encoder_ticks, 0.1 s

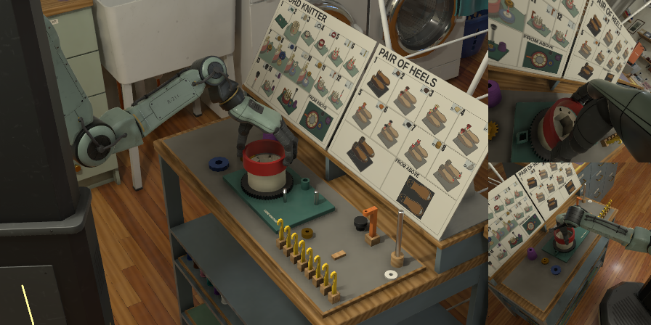R joints 47 10 91 -29 -78 53, 380 -455 124, 0 0 -100, -17 -99 0, 105, tips 20 -5 149, 27 120 150, 5 120 150, -16 114 145. Torso joints 786. Base. Camera -1246 -460 1202, 83 3 -56, 0 -100 -5
2588,2159,3085,1714,1161,2647,105,20,-5,149,27,120,150,5,120,150,-16,114,145,786,0,0,2048

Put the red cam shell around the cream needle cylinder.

2585,2160,3079,1709,1170,2654,90,19,13,151,26,109,152,6,111,150,-16,114,145,786,0,0,2048
